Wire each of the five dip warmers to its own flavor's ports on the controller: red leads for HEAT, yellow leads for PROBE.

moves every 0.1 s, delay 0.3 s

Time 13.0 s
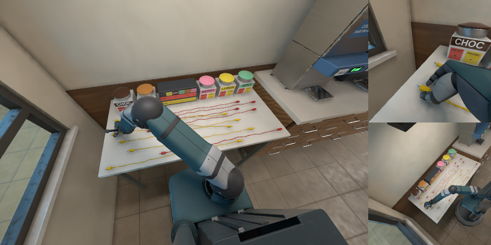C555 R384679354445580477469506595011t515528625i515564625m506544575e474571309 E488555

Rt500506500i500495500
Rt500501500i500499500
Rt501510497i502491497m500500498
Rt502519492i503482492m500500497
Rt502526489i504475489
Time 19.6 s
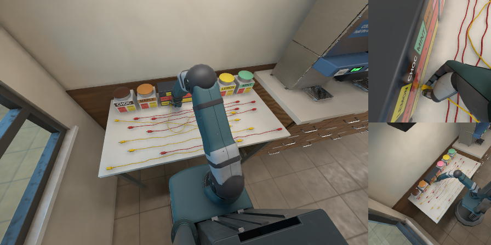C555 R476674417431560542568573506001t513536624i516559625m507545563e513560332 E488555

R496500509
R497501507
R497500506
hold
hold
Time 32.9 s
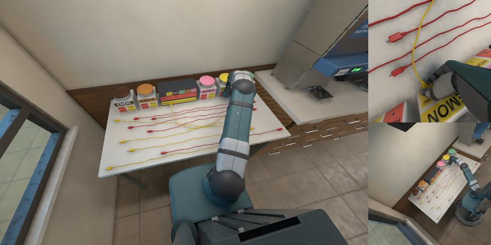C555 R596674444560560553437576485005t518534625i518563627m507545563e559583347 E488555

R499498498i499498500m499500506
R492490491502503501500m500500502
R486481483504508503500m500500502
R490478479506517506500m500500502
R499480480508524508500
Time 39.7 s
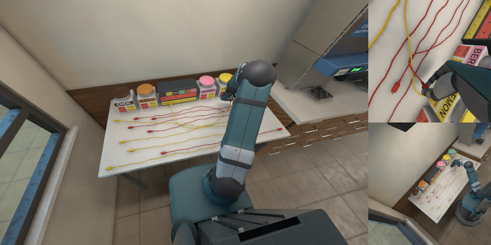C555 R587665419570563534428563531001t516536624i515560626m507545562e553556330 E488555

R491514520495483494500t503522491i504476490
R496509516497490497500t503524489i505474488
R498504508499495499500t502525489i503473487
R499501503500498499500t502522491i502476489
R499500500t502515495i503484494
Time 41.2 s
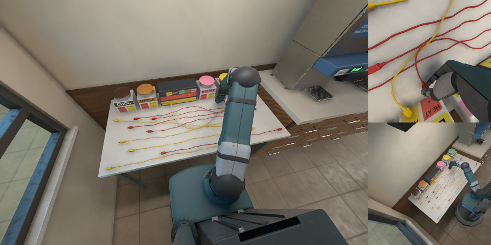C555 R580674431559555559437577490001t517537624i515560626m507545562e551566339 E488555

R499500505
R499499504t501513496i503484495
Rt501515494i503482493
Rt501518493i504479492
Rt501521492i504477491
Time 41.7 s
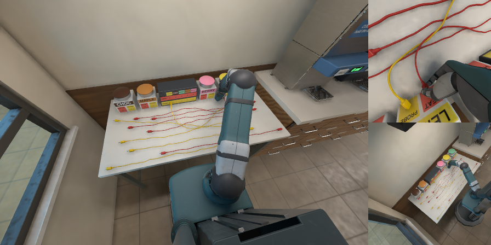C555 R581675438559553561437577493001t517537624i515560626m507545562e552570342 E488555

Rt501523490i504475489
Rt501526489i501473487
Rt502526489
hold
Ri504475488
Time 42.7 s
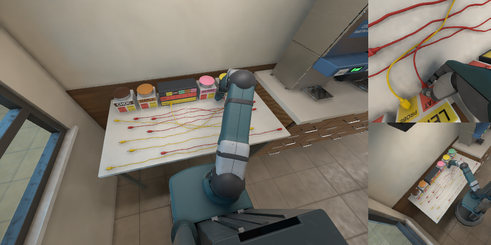C555 R580675439558555560437577491000t516537624i517559626m507545562e551571343 E488555

R499498509498498500500
R500498510499498500500
R500498510500498499500
R499499509
R500499508
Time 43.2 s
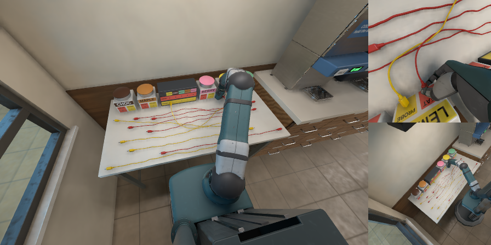C555 R580674440556559558438576482000t518537624i518559626m507545562e552574344 E488555

R500500508501500500500
R500500509t499523490i503472487
hold
hold
R500500507i504473488
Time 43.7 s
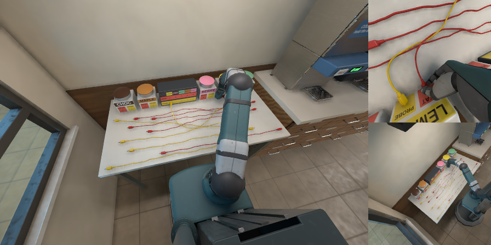C555 R580674442555560558439576480000t520538624i518561626m507545562e552575345 E488555

R501500505t498511496i501487496
R501500503t500499500i501500500
R501500501t500497500i501502500
R501500500t500495500i501503500
R501500499t498492500i500504499m500499503
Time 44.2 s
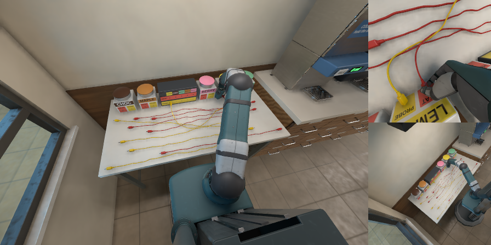C555 R580674442555560558439576480000t521538624i515561626m507545562e552575345 E488555

R500500499500500500500t496493500i499504499m500498507
Ri499502499m500499508
Rt497498501i499499500m500499507
R499498498t498499500m500500505
R491491490500501501500m500500502
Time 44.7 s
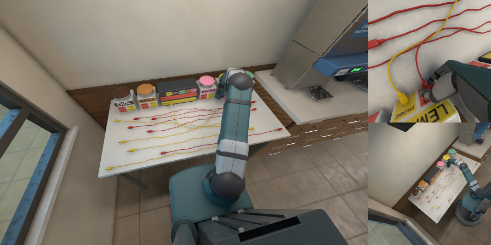C555 R581674441555559559439577481009t519531624i516566625m507544565e552575344 E488555

R481482481501503502500t499500500m500500502
R470477471503509505500
R462477464505516508500
R456479461505520511500m500501501
R453481461505523513500
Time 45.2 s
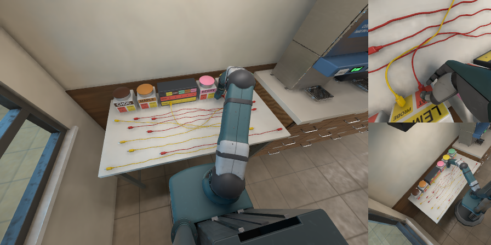C555 R576670437556559558437576482011t516529624i516565626m507543573e550569341 E488555

R448485465505523515500
R444488470505523516500
R442491475505522517500
R439493478504521518500
R437495480503520518500
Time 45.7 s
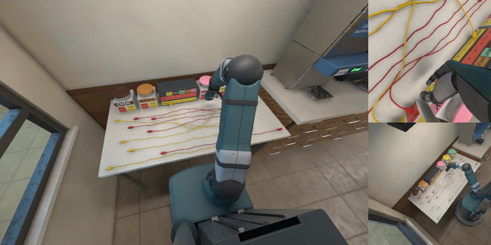C555 R553660417561566543423562515011t516528624i516565625m507544574e539549325 E488555

R436496482502519519500
R436497484502519520500
R436498485501518520500
R435498486500518521500
R435499487499518521500
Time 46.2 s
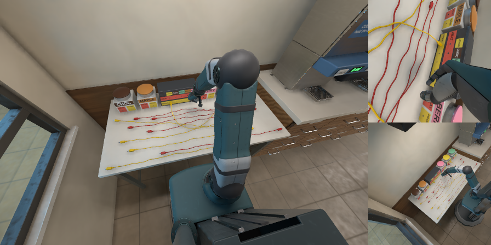C555 R522656404551582527420533550011t516529624i516565625m507544574e530542315 E488555

R435500487498517521500
R435500487497517522500
R435501487496517522500
R436502488495517522500
R436503489494517523500
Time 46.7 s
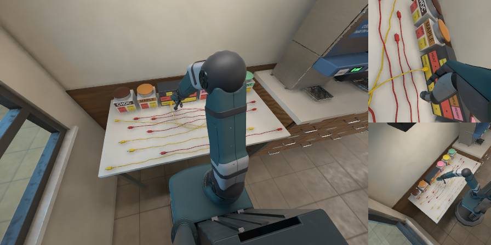C555 R489656397524596514433506574011t516529624i516565625m507544574e521541312 E488555

R436504489493517523500
R436506490491516523500
R436508493491516523500
R440514495490516523500
R446520496490516522500
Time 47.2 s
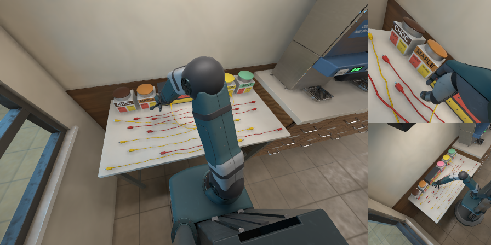C555 R455657391486599502460492591011t516529624i516565625m507544574e510545312 E488555

R464528497492513517500
R482531498494509511500
R494522499
R498509500500501502500
hold
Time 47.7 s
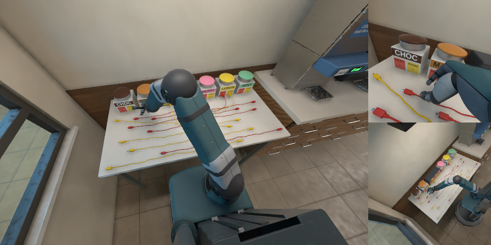C555 R426665388449586495489500599011t516529624i516565625m507544574e497556318 E488555

hold
hold
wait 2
R491503499500499500500
R481507498500498500500
R476512498500497500500
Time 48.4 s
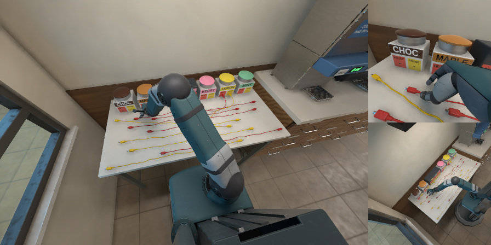C555 R424671388445583495493501600011t516529624i516565625m507544574e494560320 E488555

R478515498500497500500
R486516499
R495514500
R500509500
hold
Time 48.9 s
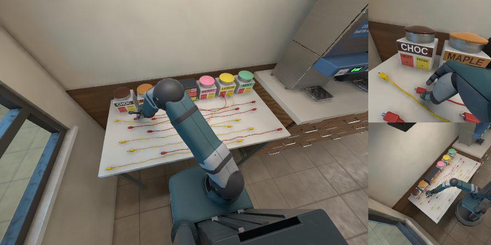C555 R415676387445583492489502599011t516529624i516565625m507544574e489566321 E488555

hold
Rt500505500i500495500
hold
R500502499i500495500
Rt499504500i500494500
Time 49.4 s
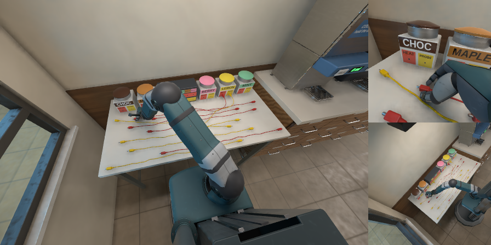C555 R414679387445583492488501599011t516529624i516565625m507544574e487569323 E488555

Rt499504500i500494500
Rt500501499i500498499
R501503499t501510497i502489496m500500498
Rt502519492i503481491m500500497
Rt502525490i504475489m500500497
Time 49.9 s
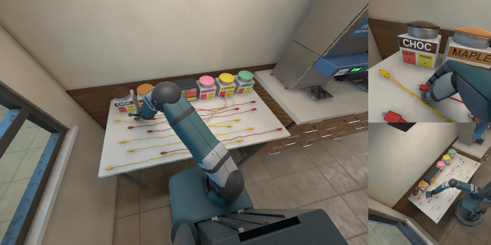C555 R413679387445583492488501599003t515534625i516560627m507544574e487569323 E488555

Rm500500497
Rm500500497
Ri503476489m500500497
Rm500500497
hold
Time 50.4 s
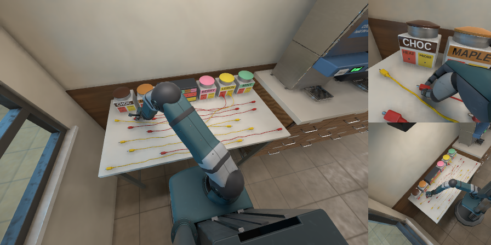C555 R414679387445583492488502599001t516535624i518558625m507544570e487569323 E488555

R501500500t503524490m500500497
R501488500499501500500
R503474499497503501500t503521492i504479491m500500497
R513463497493508503500t501514496i502486495m500500497
R526461496489514505500t501510497i502490496
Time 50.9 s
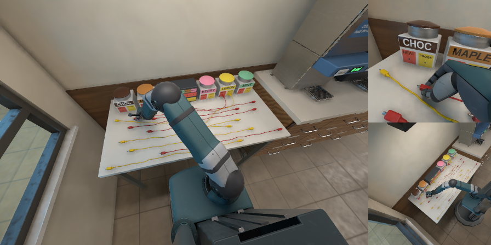C555 R414679387445583492488502599001t516535624i516558625m507544566e487568323 E488555

R538470497486519507500t501512496i502488496m500501498
R546482498484523507500t502515495i503486495
R550491501484525508500t502517494i503483494
R551494505485526508500t502520493i503480492
R551497507485526508500t502522491i503478490
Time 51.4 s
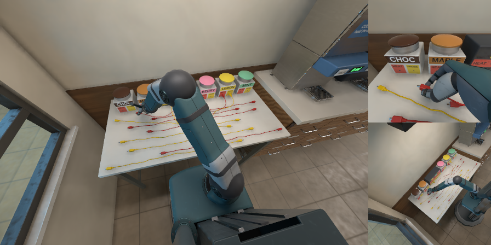C555 R426662385436576492511519598002t516535624i516558625m507545563e496555316 E488555

R550498508485527507500t503524490i505476489
R550498510486527507500
R550498511487528508500
R549498511488528508500i505476489
R548498512488528507500
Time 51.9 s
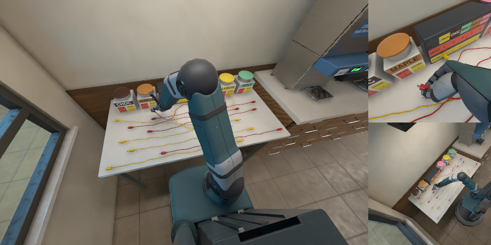C555 R451659388424565507548548573001t516535624i516558625m507545562e509546313 E488555

R544499518489528507500
R537501525490527507500
R522507529492520505500
R507511529495512503500
R501509520498506501500
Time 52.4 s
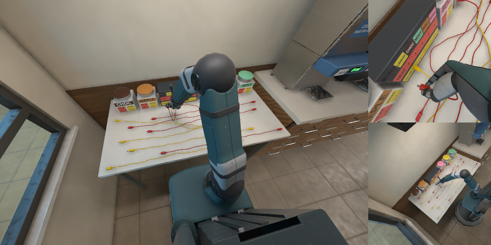C555 R475658397426558533567568530001t516535624i516558625m507545562e517543313 E488555

R501505510
R501501503500501500500t502521492i504479491
Rt501513496i502486495
Rt501510497i502490496
hold
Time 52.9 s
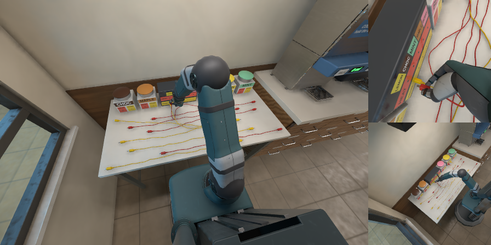C555 R478661407429557541567573515001t516535624i516558625m507545562e517548321 E488555

hold
hold
R499501507498501500500
R498501513497502500500
R497502515497502500500
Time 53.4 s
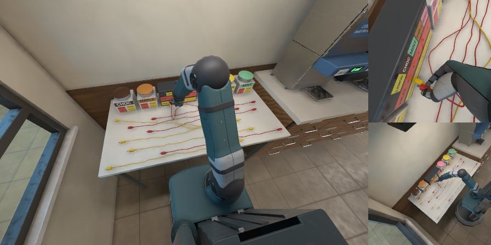C555 R478661407429557541567573514002t516535624i516559625m507545562e517548321 E488555

R498501513
R498500510
R499499507500500500500
R499500505
R500500503
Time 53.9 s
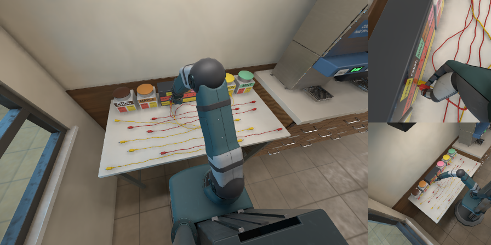C555 R477662413431559541568573510002t516535624i516559625m507545562e516551324 E488555

R500500502
Rt502513495i502486495
Rt502516494i502484494
Rt503518493i503482493
Rt503522492i504478491
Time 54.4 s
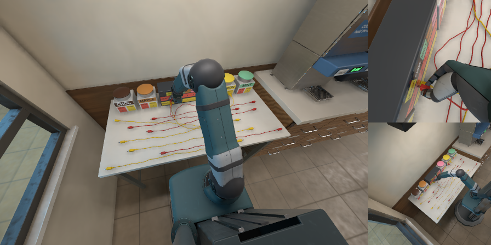C555 R477662415431559541568573510002t515535624i516559625m507545562e516553326 E488555

R499499502500501500500t504524490i505476489
R498499503499502501500
R497498504498502501500
R497498506497503500500
R497499507497503500500
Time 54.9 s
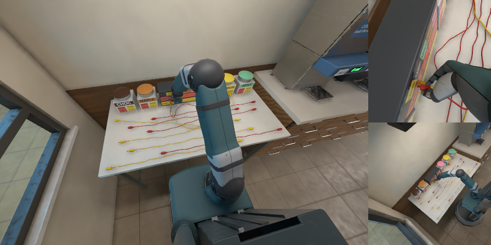C555 R476662415431559541568573509001t515536624i516558625m507545562e516553326 E488555

R497499508497503500500
R497498508498502500500
R497498508499502500500
R496500508
R496500509t508521491
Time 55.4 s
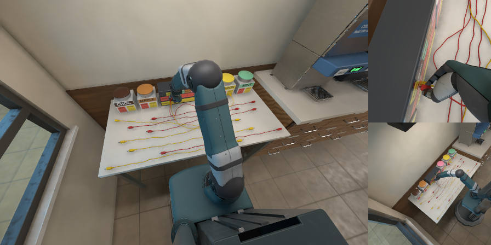C555 R476661417433562541568573501000t513537623i516559625m507545562e515554327 E488555

R496501509
hold
R497500506
hold
hold
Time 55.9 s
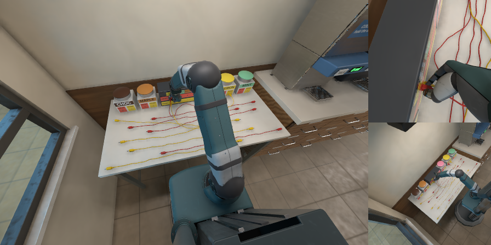C555 R475661418433562541568573499000t512537623i516559625m507545562e515555328 E488555

R498500503t505511497i502487496
R498500501t500500501i500499500
R498500500t500498500i500502500
R499500499500500500500t500496500i500504500
Rt500496499
hold
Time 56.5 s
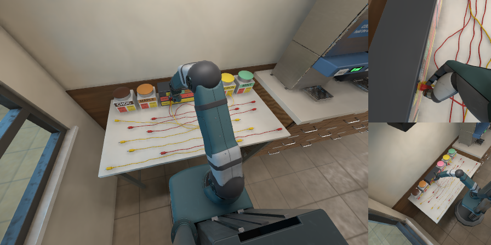C555 R475661418433562541568574500002t512536624i515561626m507545562e515555328 E488555

Rt501498500i500501500m500500502
Rt502497501m500500504
R501498499m500499508
R508491493502499500500t502498501i500501500m500499505
R514484486504496499500m500497505
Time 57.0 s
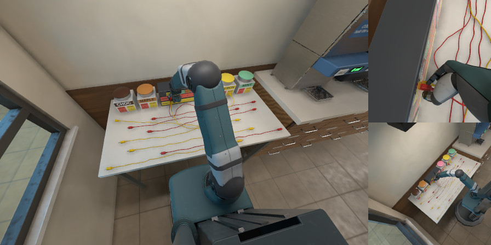C555 R475661417433562541568573500008t512532623i516564626m507545563e515555327 E488555

R507484477507488497500t501499501m499499504
R495488471511479495500
R484494470514475494500
R478497471514474494500m500501502
R474499474514474494500
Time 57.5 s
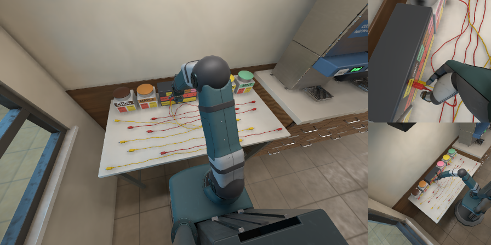C555 R478656410430560538569571514010t515529624i516565626m506542572e517548321 E488555

R472499476515475493500
R470499477515475493500
R469499478515475493500
R467500480516476493500
R465500482517476493500
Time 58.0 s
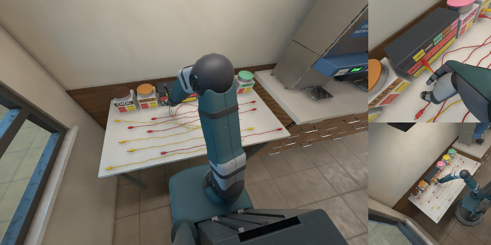C555 R466654395424562519558552563011t515528625i516566626m506544574e516543312 E488555

R464499483517476492500
R465499484517477492500
R468499486516481494500
R473499489513485495500
R484499493508491497500
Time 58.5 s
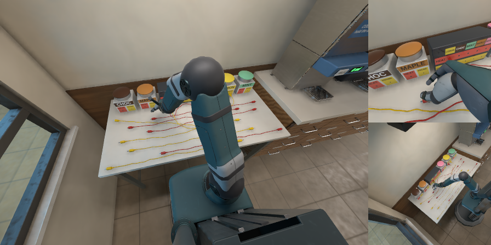C555 R448654385429570505527521594011t515528625i516566626m506544574e511543310 E488555

hold
R499500498
R499500499
hold
hold
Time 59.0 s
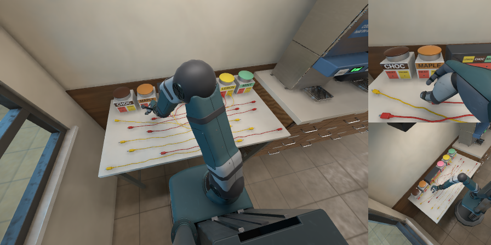C555 R440654382433574504509504599011t515528625i516566626m506544574e506545310 E488555

B500500497
B498500487
B495500473
R501500500 B493500459
R501500501 B491500447
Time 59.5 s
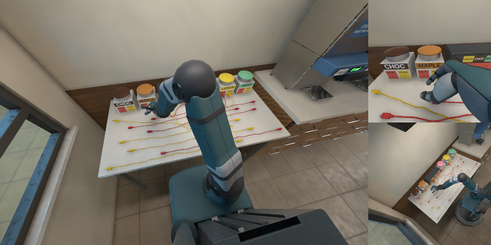C555 R439654381432574503509504599011t515528625i516566626m506544574e506545310 E488555

R501500501 B490501438
B489501430
R501499500 B488501426
B487501425
B487501426
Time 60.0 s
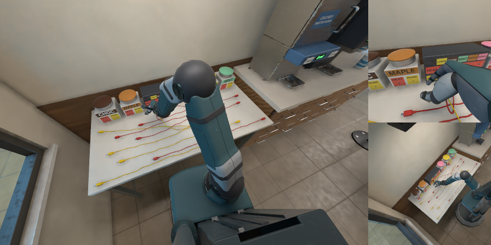C555 R440654382433574504510504599011t515528625i516566626m506544574e505545310 E488555

B488501430
B490501436
B491501446
B493500457
R500500499 B495500470
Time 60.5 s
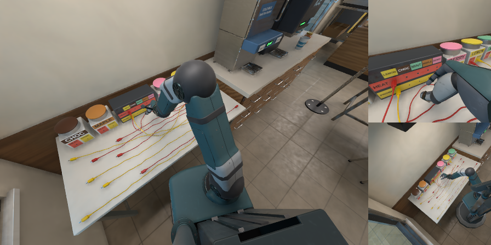C555 R440654382432574504510504599011t515528625i516566626m506544574e505545310 E488555

B497500484
R499500500 B495500499
B486500517
B471499535
R500499497 B456498551
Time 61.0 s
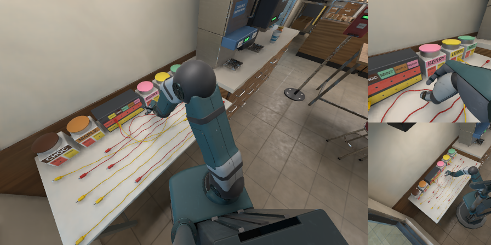C555 R440654381432574504510504599011t515528625i516566626m506544574e506545310 E488555

R500499496 B447497560
R500499498500500500500 B443497564
B445497562
B452498555
B463498542
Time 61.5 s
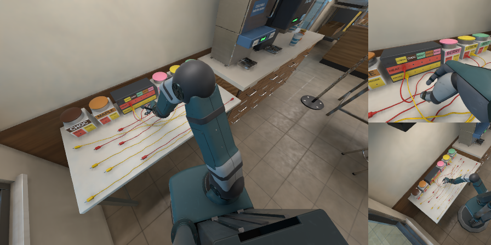C555 R439654381432574503509504599011t515528625i516566626m506544574e507545314 E488555

R501501503 B477499525
B494500510
R501501503 B511500508
B527500519
R498501500 B540501532
